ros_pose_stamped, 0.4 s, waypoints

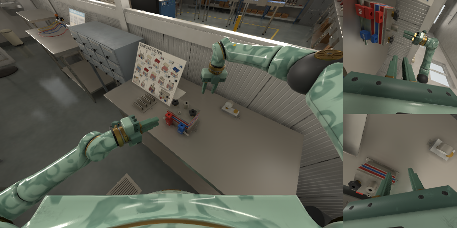R 601 -201 177, -1 2 -100, 2 -100 -2, 42. L 374 64 212, 56 -81 -18, 18 -9 98, 13. Base. Head 0 52. Camera 118 0 592, 61 0 -79, 0 -100 0
right_pose: {position: {x: 0.6010, y: -0.2006, z: 0.1770}, orientation: {x: -1.000, y: -0.013, z: 0.005, w: 0.012}}
right_gripper: {position: 0.0416}
left_pose: {position: {x: 0.3741, y: 0.0638, z: 0.2122}, orientation: {x: 0.722, y: 0.264, z: 0.161, w: 0.619}}
left_gripper: {position: 0.0135}
base: {forward: 0.0000, left: 0.0000, turn_left: 0.000}
head: {pan: -0.001, tilt: 0.909}

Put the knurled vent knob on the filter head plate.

right_pose: {position: {x: 0.5971, y: -0.3082, z: 0.1408}, orientation: {x: -0.972, y: -0.234, z: 0.001, w: 0.008}}
right_gripper: {position: 0.0407}
left_pose: {position: {x: 0.3745, y: 0.0633, z: 0.2118}, orientation: {x: 0.722, y: 0.264, z: 0.161, w: 0.619}}
